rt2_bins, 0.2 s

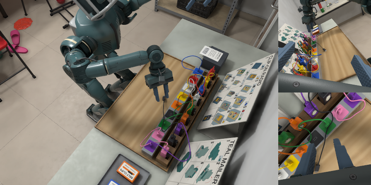R 568 -235 192, 38 -25 -89, -57 -82 -1, 35. L 477 287 305, -7 -98 -19, -77 18 -61, 110. Base. Camera 774 -768 1081, -29 47 -84, 85 53 0

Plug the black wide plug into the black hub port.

0 124 160 124 150 157 95 175 128 128 128 128 128 128 0 128 128 128
